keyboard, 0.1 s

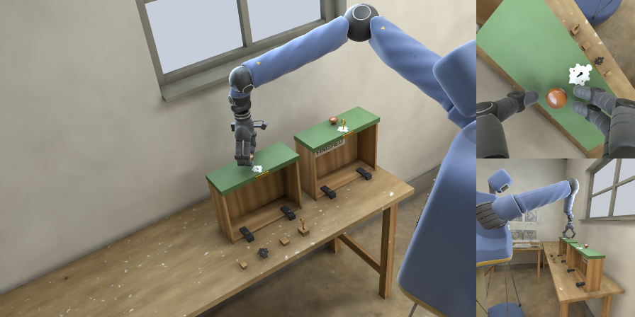R -100 965 1391, 0 100 0, -27 0 -96, 58, tips 0 -41 166, 15 40 167, -15 39 167. Base. Camera 1268, -8 57 82, 99 15 0

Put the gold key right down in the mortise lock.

> r9 x1
